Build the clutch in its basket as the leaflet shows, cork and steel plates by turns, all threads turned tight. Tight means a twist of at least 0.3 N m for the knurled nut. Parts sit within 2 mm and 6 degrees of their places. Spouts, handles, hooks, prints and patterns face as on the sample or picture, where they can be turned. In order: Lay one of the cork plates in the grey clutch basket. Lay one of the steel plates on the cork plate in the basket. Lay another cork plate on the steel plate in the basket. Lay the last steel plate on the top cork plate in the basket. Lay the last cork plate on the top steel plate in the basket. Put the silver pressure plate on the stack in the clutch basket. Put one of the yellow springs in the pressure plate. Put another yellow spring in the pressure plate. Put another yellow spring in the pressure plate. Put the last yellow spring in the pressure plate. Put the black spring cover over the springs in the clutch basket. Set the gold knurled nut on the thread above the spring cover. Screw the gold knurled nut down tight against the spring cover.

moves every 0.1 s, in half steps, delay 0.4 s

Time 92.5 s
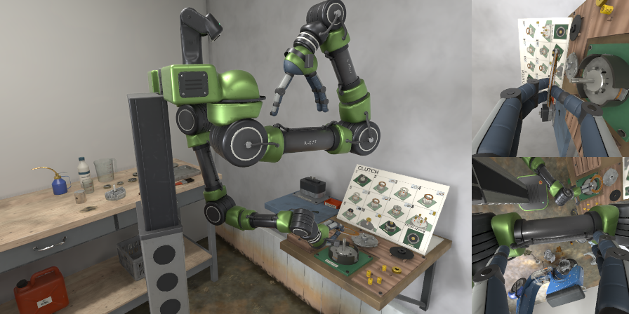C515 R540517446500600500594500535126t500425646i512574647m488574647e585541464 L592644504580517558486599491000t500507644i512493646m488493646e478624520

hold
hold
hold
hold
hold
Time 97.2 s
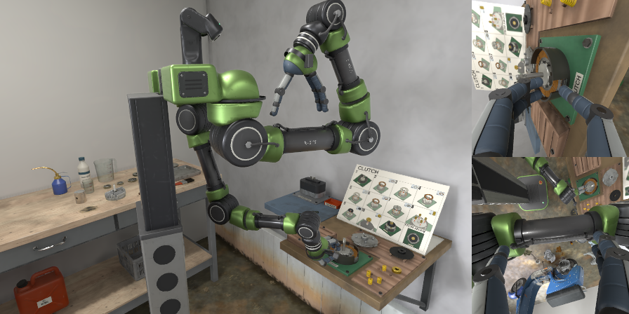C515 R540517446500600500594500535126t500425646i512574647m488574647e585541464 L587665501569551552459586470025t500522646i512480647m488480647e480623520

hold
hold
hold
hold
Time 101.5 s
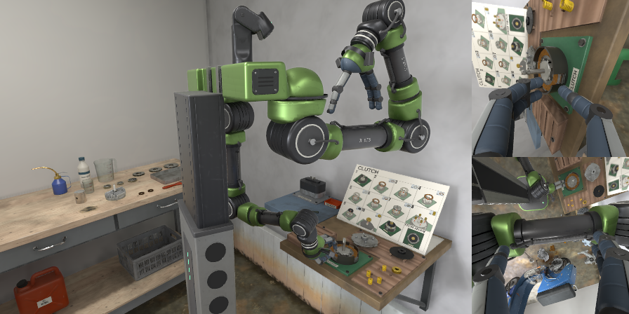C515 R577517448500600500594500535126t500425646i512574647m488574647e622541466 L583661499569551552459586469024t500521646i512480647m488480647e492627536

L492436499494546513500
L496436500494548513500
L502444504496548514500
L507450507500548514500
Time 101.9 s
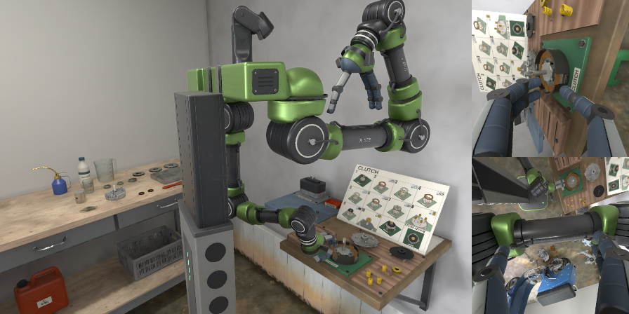C515 R577517448500600500594500535126t500425646i512574647m488574647e622541465 L583657498572554544454584473029t500524646i512478647m488478647e490627539

L513458512502548514500
L518466516503548512500
L522474521503550508500
L525480523503550504500
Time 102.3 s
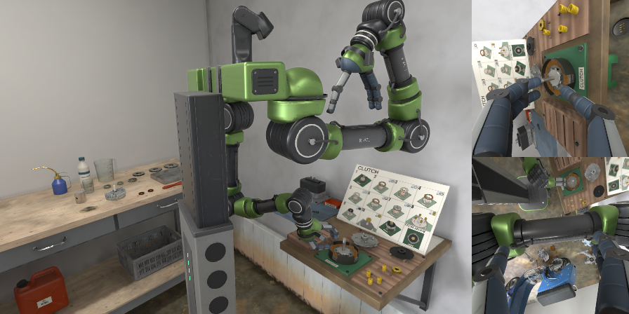C515 R576517448500600500594500535126t500425646i512574647m488574647e622541465 L583647498576561522441579485030t500524646i512477647m488477647e487627540

L529486528506550501500
L535492530508550499500
L537496531512550499500
L539498531514548500500
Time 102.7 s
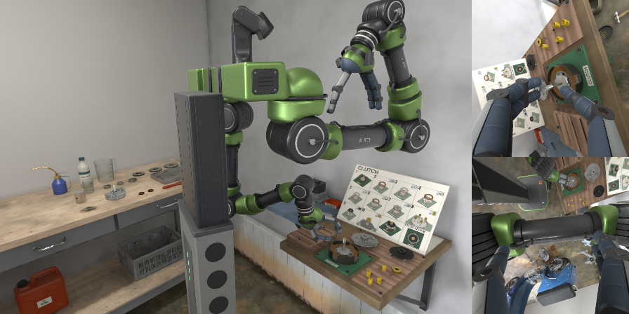C515 R577517448500600500594500535126t500425646i512574647m488574647e622541466 L586642500575566501434575504030t500524646i512477647m488477647e487627538

L539498531516548500500
L539498531518548500500
L538498533520548502500
L537498531520546502500
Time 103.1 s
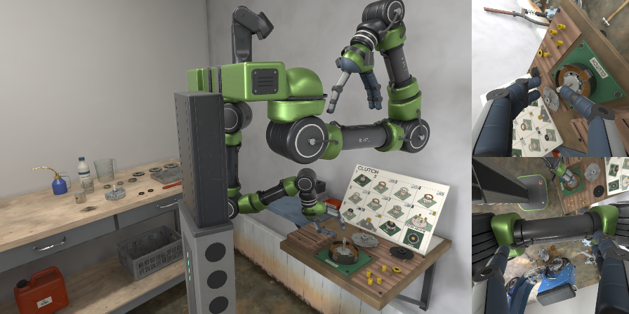C515 R577517448500600500594500535126t500425646i512574647m488574647e622541466 L591641504573566485437574523030t500524646i512477647m488477647e488627536

L537498531522546503500
L537498529522546505500
L537498529524546505500
L537498529523544507500
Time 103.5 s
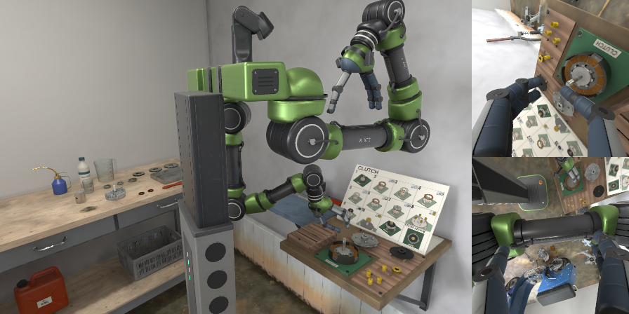C515 R577517448500600500594500535126t500425646i512574647m488574647e622541466 L599641510566569470448570549030t500524646i512477647m488477647e496627534

L535498526523544509500
L535498526525544511500
L533500526525542513500
L533500524522542515500
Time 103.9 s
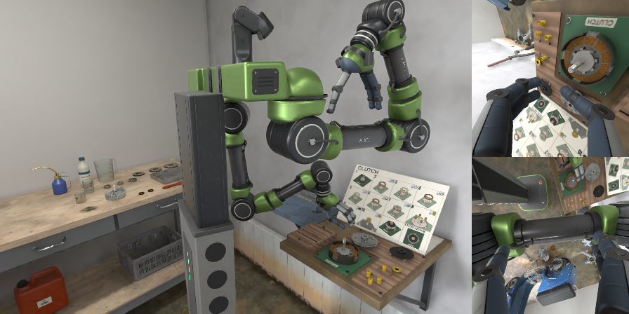C515 R577517448500600500594500535126t500425646i512574647m488574647e622541466 L605641514555575463462562569030t500524646i512477647m488477647e505626533

L533502524522542517500
L533502524520542519500
L533504524519542522500
L533504524517540524500
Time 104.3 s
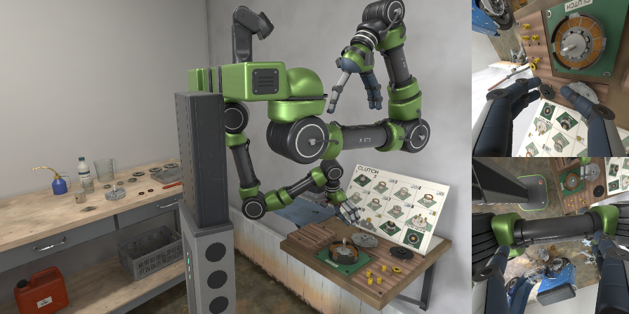C515 R577517448500600500594500535126t500425646i512574647m488574647e622541466 L611641519540583462478549584030t500524646i512477647m488477647e517624532

L531504524517540524500
L530504522516542520500
L530506522515544512500
L528508519513546506500
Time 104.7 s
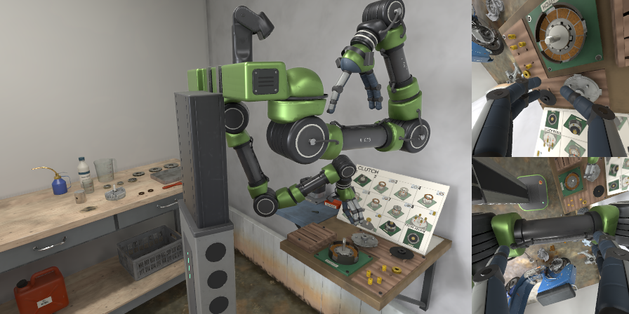C515 R577517448500600500594500535126t500425646i512574647m488574647e622541466 L616642523521591464494538592030t500524646i512477647m488477647e529621532

L526510519514548500500
L524508519515548496500
L522510517515548494500
L522510517515548494500
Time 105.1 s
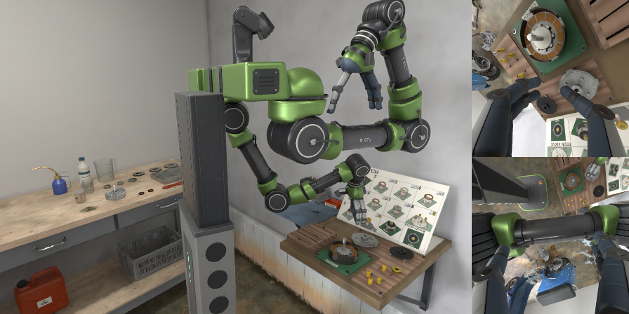C515 R577517448500600500594500535126t500425646i512574647m488574647e622541466 L621643527503595470514530595030t500524646i512477647m488477647e537617531

L522510517515548494500
L522510517515548492500
L520512517513548492500
L520516517513548492500
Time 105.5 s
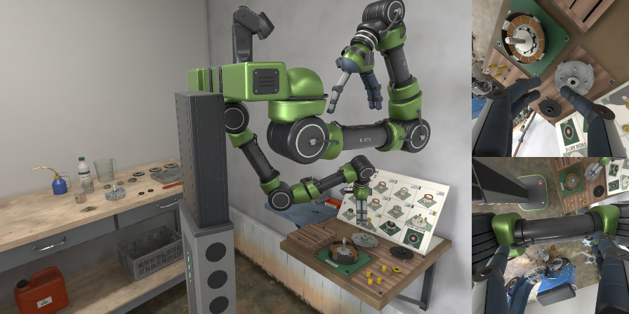C515 R577517448500600500594500535126t500425646i512574647m488574647e622541466 L625645530496597478540522589030t500524646i512477647m488477647e539616531

L520520517513548493500
L520528517513548493500
L518544516513546493500
L514562514513542493500
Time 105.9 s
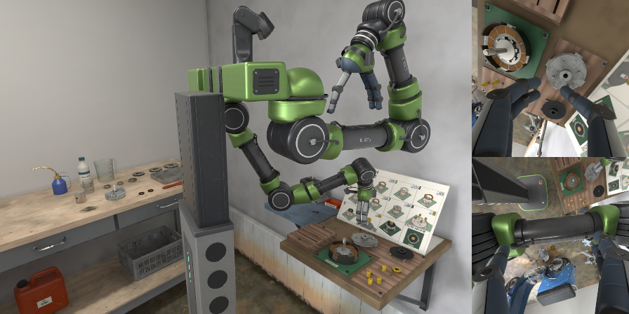C515 R577517448500600500594500535126t500425646i512574647m488574647e622541466 L629647533495599487563513576030t500524646i512477647m488477647e538616531

L509566509509528493500
L503558504505516495500
L500538502
hold
